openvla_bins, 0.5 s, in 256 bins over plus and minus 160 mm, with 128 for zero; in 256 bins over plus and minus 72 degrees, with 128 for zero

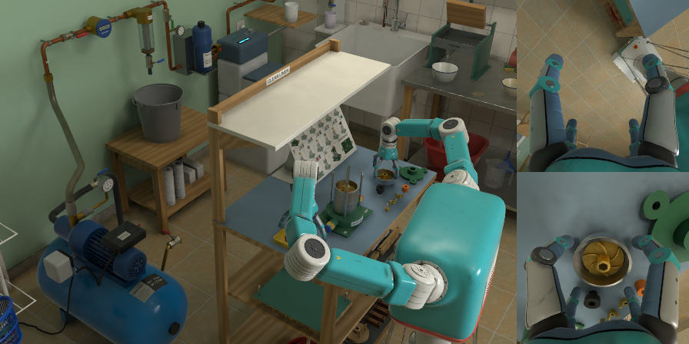R 544 -5 2632, 0 83 55, 62 43 -65, 104, tips 0 -58 123, 58 0 123, 0 59 123, -59 0 123. L 134 181 1866, 0 84 55, 47 -48 74, 126, tips 0 73 123, 73 0 123, 0 -73 123, -73 0 123. Base. Camera 1486, 0 -84 -55

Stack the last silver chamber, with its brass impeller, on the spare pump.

127 138 134 128 128 128 187 128 131 128 122 128 128 128 123 128 134 128 128 128 128 128 128 128 128 255 128 128 128 128 128 128 128 128 128 128 128 128 128 128 128
